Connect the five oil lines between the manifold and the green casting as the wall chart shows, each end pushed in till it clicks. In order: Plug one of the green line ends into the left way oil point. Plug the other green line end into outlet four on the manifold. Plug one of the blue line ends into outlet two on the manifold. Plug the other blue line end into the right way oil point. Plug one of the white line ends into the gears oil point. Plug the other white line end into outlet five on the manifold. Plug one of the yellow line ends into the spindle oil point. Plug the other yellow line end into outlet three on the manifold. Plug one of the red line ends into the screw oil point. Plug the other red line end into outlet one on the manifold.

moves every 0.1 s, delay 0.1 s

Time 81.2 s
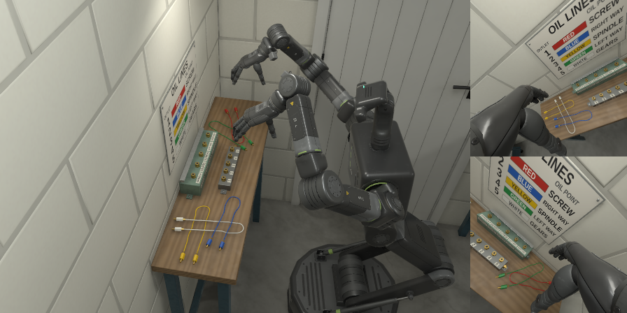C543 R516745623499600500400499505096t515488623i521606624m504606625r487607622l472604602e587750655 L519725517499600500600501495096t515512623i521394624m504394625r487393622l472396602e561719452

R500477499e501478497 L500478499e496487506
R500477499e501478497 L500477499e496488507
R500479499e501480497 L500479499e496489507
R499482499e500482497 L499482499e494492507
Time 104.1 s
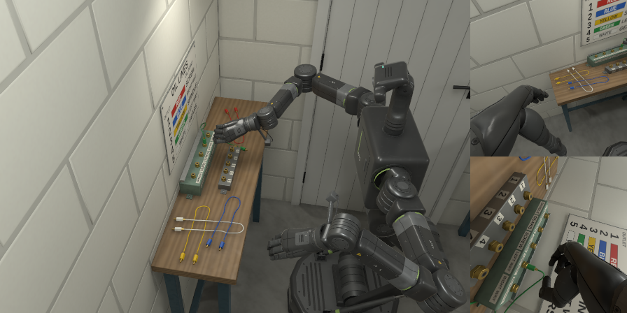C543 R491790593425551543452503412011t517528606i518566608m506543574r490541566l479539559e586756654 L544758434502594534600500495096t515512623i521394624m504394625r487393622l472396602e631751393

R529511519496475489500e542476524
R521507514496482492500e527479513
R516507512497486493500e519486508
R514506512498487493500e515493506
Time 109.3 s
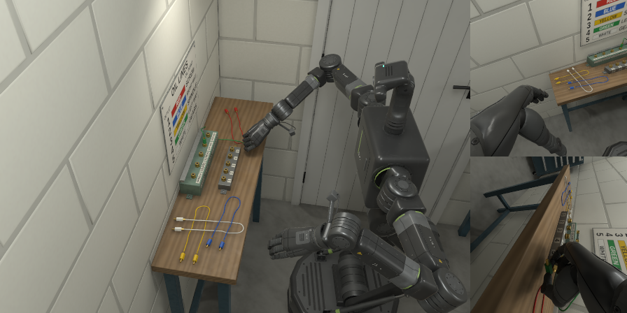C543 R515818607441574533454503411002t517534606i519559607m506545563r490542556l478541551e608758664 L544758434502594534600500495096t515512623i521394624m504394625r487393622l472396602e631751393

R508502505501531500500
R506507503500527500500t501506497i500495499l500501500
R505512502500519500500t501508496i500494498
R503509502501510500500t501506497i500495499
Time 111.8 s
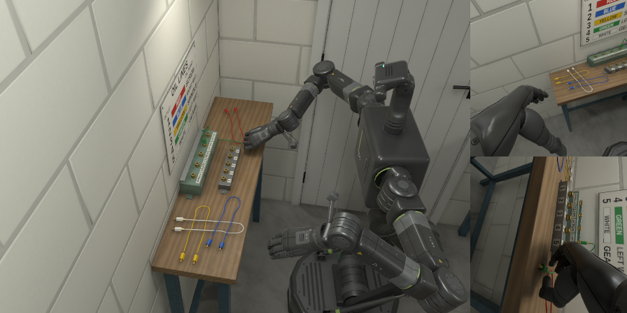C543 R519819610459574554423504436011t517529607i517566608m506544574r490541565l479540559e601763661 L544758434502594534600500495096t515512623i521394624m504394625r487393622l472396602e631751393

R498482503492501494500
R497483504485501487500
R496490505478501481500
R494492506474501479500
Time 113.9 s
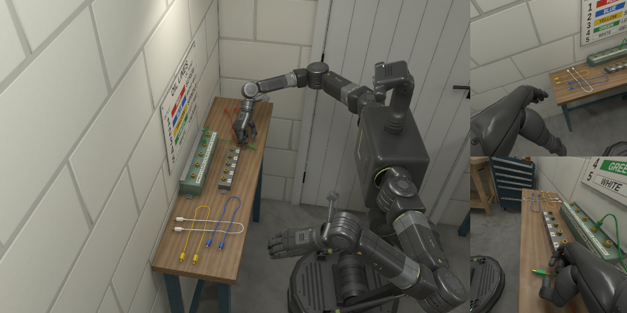C543 R520818608533592479440503420011t517529607i517566608m506544574r490540566l478539559e591763656 L544758434502594534600500495096t515512623i521394624m504394625r487393622l472396602e631751393

R505516496501491500500
R503514499500496500500
R501512500
R500507500
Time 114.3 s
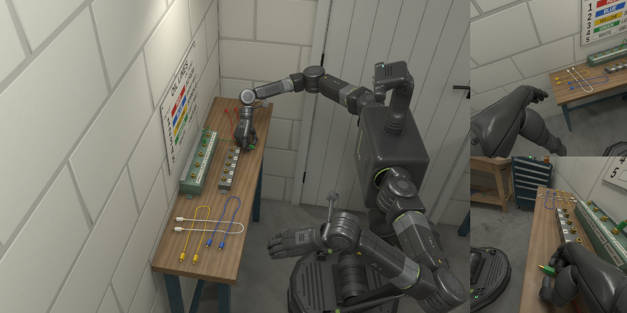C543 R522824607535592482448503415011t517529607i518564607m506544574r490540566l478539559e589766655 L544758434502594534600500495096t515512623i521394624m504394625r487393622l472396602e631751393

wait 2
Ri500502501
Rt500503500i500499501
Rt500505500i500496501
hold
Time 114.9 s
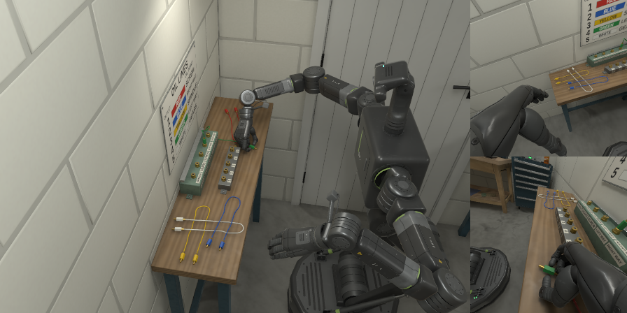C543 R522824607534592482447503415008t518531606i518564607m506544574r490540566l478539559e589766655 L544759434502594534600500495096t515512623i521394624m504394625r487393622l472396602e631751393

Ri500496501
Rt500502500i501496501
Rt500498500i500501501
Rt500507496i501493497m500500499r500501498l500500499
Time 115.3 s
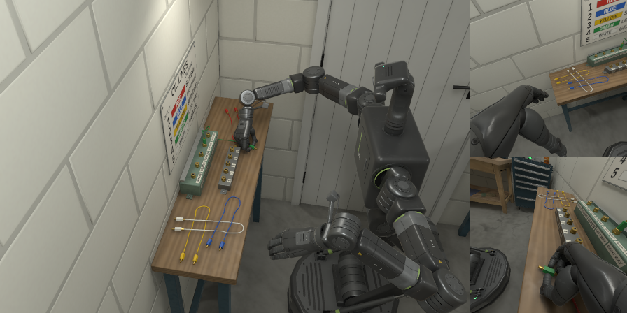C543 R521824607534592482447503415004t518533607i519560607m506544574r490540566l478539559e589766654 L544759434502594534600500495096t515512623i521394624m504394625r487393622l472396602e631751393

Rt502516491i503485491m500500497r500500497l501500497
Rt503523486i504479486r500500497
R501505502t503521487i504481488m500500497r500500497l501501497
R501505502t503522486i504480488m500500497r500500497l501501497
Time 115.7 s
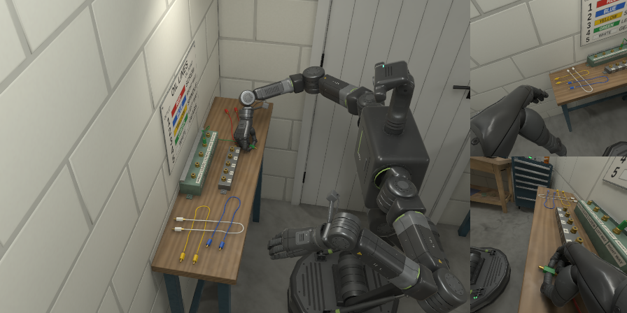C543 R522824607535592482447503415001t518535605i519558605m507544571r490540563l479539557e589766654 L544758434502594534600500495096t515512623i521394624m504394625r487393622l472396602e631751393

R501498501m500500497r500500497
R501489500m500500497r500500497l500500498
R500479500m500500497r500500497l500500498
R500475500t502518489i503482490m500500497l500500498
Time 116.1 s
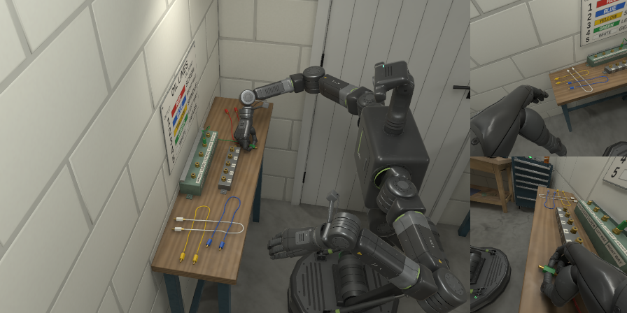C543 R522820607535592482447504415000t518536605i519558606m507544567r490540559l479540553e589765655 L543759434502594534600500495096t515512623i521394624m504394625r487393622l472396602e631751393

R501483500t501514492i502486493m500500497r500501497l500501498
Rt500510494i501490495m500500497l500501498
R500498501t501509494i501491495
Rm500501498r499501499l500501499
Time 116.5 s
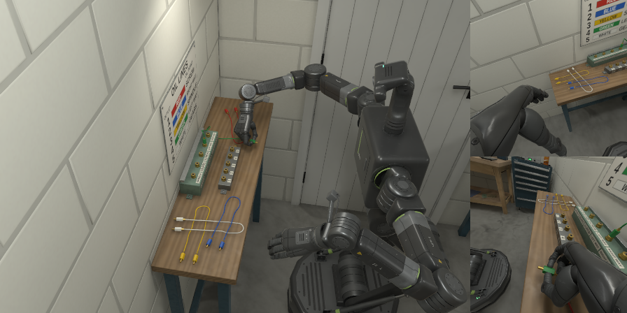C543 R522816607535592482447504415001t517535606i519558607m507544563r491541557l479541551e590763656 L544758434502594534600500495096t515512623i521394624m504394625r487393622l472396602e631751393

hold
hold
R499486499501500501500t502509495i501492497r500502500
R498473497504501504500m500500501e501485503
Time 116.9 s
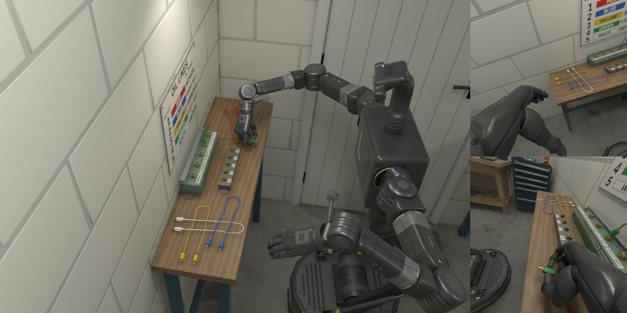C543 R522815607535592482447504415002t518535606i520558606m507545562r490542556l478542550e590762656 L543758434502594534600500495096t515512623i521394624m504394625r487393622l472396602e631751393

R493465492510503511500t501509496i500493497
R490465487516505518500t501508496
R487471484520506522500
R486480483521507524500
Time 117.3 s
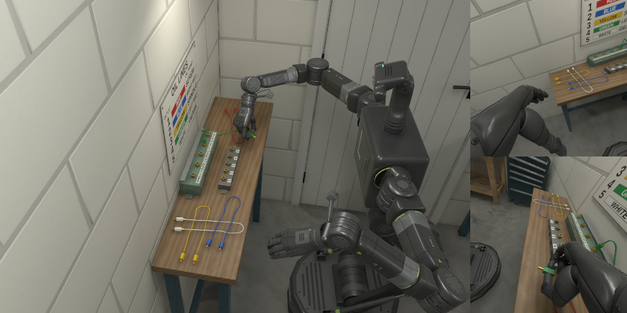C543 R517801603512599502441509420002t518534606i518558607m507545563r490543556l478542550e592754658 L544758434502594534600500495096t515512623i521394624m504394625r487393622l472396602e631751393

R485488482521507524500
R485491483521506524500t501509495
R484492483521506524500t501508496
R484493484521507525500t501509495
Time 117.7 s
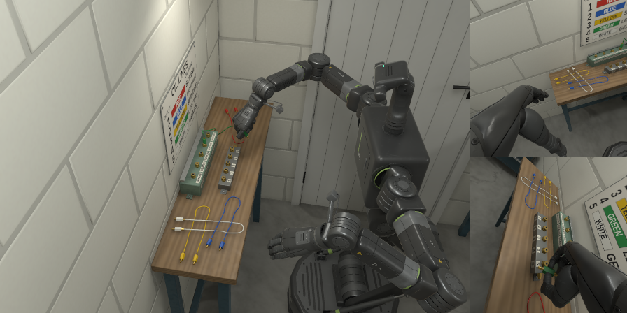C543 R509796597480593532430510429002t518534606i518558607m507545563r490543556l478542550e588750656 L544758434502594534600500495096t515512623i521394624m504394625r487393622l472396602e631751393

R484494484521507525500
R484495484521507525500
R483497484521507525500t502511494i502491495e468505473
R483501485521506524500t502513493i502489494e467508469
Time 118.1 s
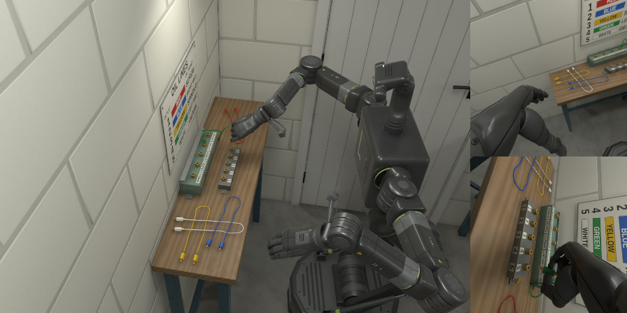C543 R503793591458571557422504437002t518534606i518558607m507545563r490543556l478542550e577752647 L544759434502594534600500495096t515512623i521394624m504394625r487393622l472396602e631751393

R484510486519506521500t502515492i502488493e470515469
R488519490515505517500t502517490i503486492e477520473
R493522495508502511500t502518489i503485491e487518482
R498521499503501504500t502516490i503486492
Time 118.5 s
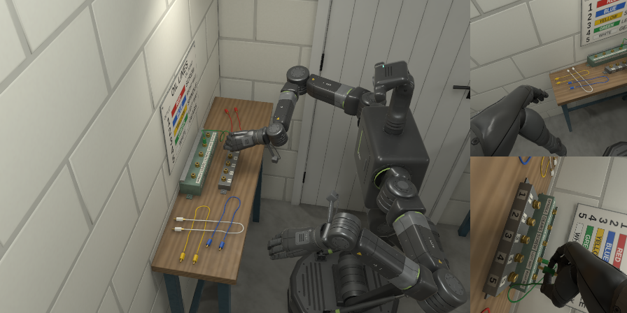C543 R496798586447541574418496443002t518535606i519558606m507545563r490543556l478542550e567759636 L543759434502594534600500495096t515512623i521394624m504394625r487393622l472396602e631751393

R500512501501500501500t502512494i502490495m500500499r500500499
R501504501t501507497i501494498l500501500
hold
hold
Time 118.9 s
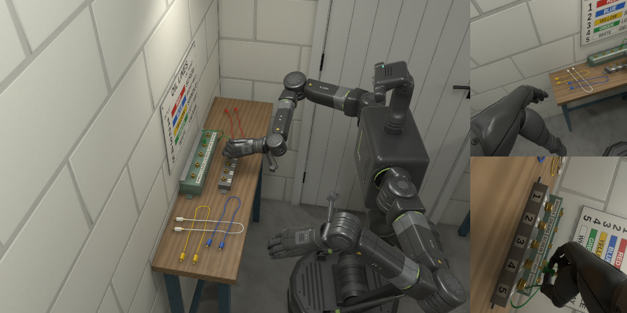C543 R496802586446539575418495444002t518534606i519558607m507545562r490543555l478542550e567761635 L543758434502594534600500495096t515512623i521394624m504394625r487393622l472396602e631751393

R500500502t501508496
hold
hold
hold
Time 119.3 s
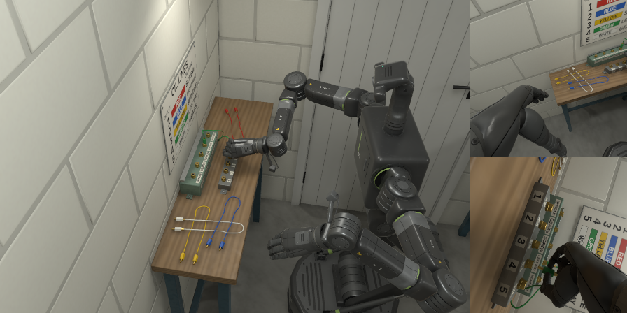C543 R496802586446539575418495443002t518534606i519558607m507545562r490543555l478542550e567761635 L543759434502594534600500495096t515512623i521394624m504394625r487393622l472396602e631751393

hold
hold
R501499501
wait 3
R500504501501501499500
R500509500503501498500
R501511500
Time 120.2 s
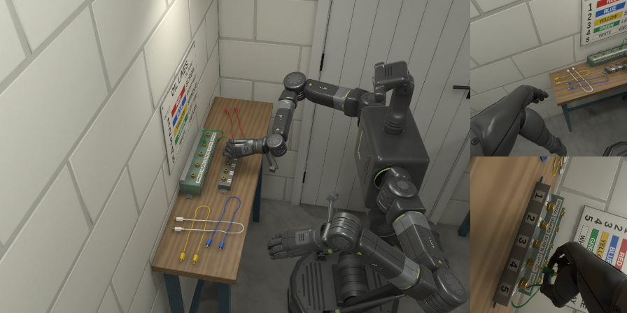C543 R496804586448538576417498444002t518534606i519558607m507545562r490543555l478542550e566761634 L543759434502594534600500495096t515512623i521394624m504394625r487393622l472396602e631751393

R501508500
hold
Rt501510495i501491495m500500501l500499501
Rt502512494i502490494
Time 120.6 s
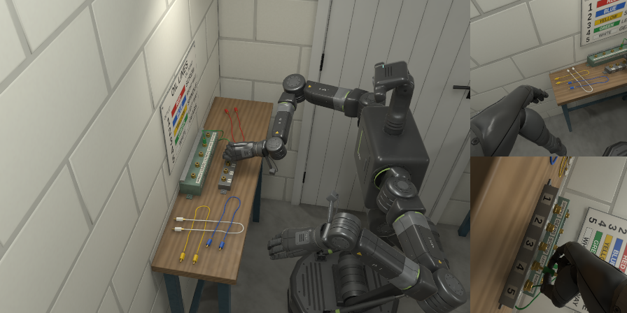C543 R496806586448538576417498444002t518534606i518558607m507545562r490543555l478542550e566763634 L543759434502594534600500495096t515512623i521394624m504394625r487393622l472396602e631751393

Rt502514492i503488493
R500501501t502516490i503486491
R501503501t502518489i500483489
R502504502i498482488
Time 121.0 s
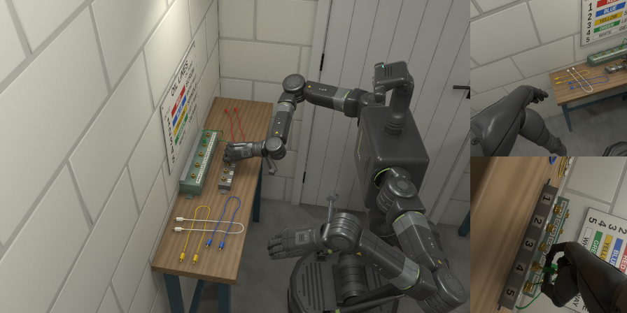C543 R496807586448538576417498444001t516536605i521558607m507545563r490543555l478542551e566763634 L543759434502594534600500495096t515512623i521394624m504394625r487393622l472396602e631751393

Rt505518490i502482489
R501503501
hold
hold
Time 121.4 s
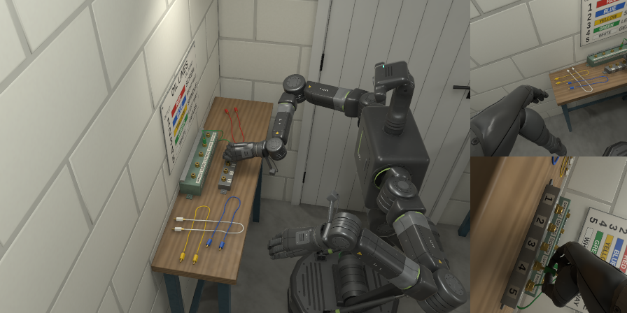C543 R496807586448538576417498444001t517536605i518558607m507545563r490543555l478542551e566763634 L544758434502594534600500495096t515512623i521394624m504394625r487393622l472396602e631751393

hold
R500503501499500501500t506522486i505479486
R500503502498500502500t506523485i505478485
R501506502499500502500
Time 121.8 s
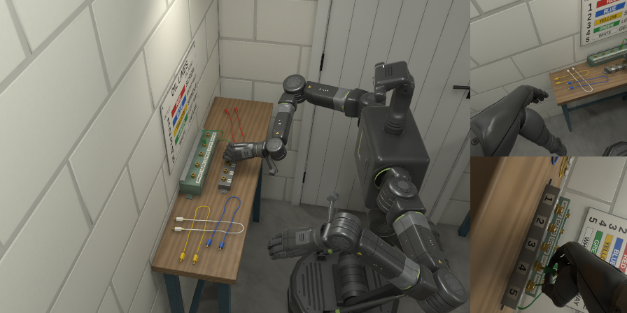C543 R496807586447538576417496444001t517536605i518558607m507545563r490543555l478542551e566764634 L544759434502594534600500495096t515512623i521394624m504394625r487393622l472396602e631751393

R501509502i505478484
R500511502
R501513502
R501513503
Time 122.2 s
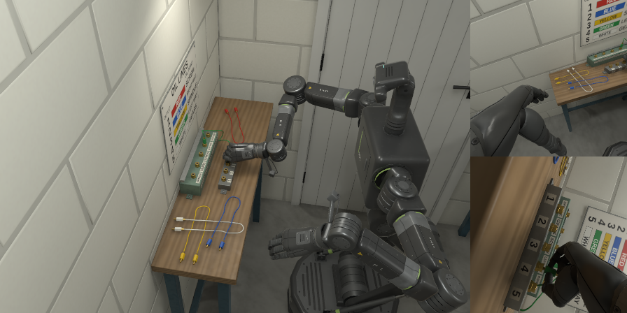C543 R496808586446537576417494444000t516536605i518558607m507545563r490543555l478542551e567765634 L544758434502594534600500495096t515512623i521394624m504394625r487393622l472396602e631751393

R500513503t505523485
R500512502
R502510501
R503510502
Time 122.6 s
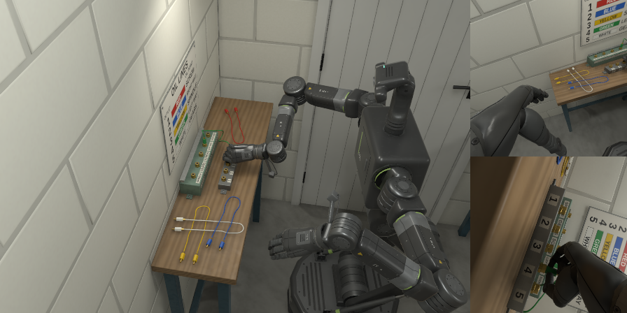C543 R496810587446537576417494445000t515537604i518558607m507545563r490543555l478542551e567766634 L544758434502594534600500495096t515512623i521394624m504394625r487393622l472396602e631751393

R503511502
R503511503e500500500
R503510504
R502505502
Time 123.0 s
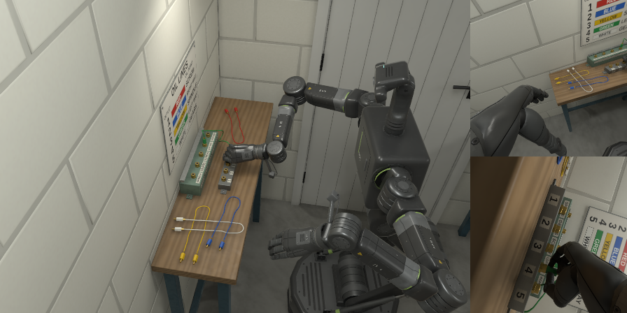C543 R496810587446537576417493445000t514538604i518559607m507545563r490543555l478542551e567765634 L544758434502594534600500495096t515512623i521394624m504394625r487393622l472396602e631751393

R501499500
R501497500
R500496500
R500496500
